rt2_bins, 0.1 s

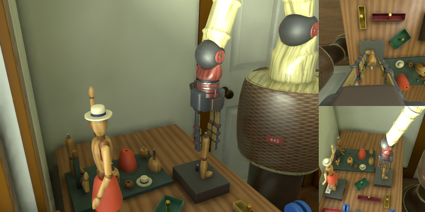R 445 -170 171, 0 0 -100, 84 -55 0, 39. Base. Camera 1137 104 577, -79 -50 -36, -54 84 -1

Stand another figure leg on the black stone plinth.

0 128 127 140 128 128 128 180 128 128 128
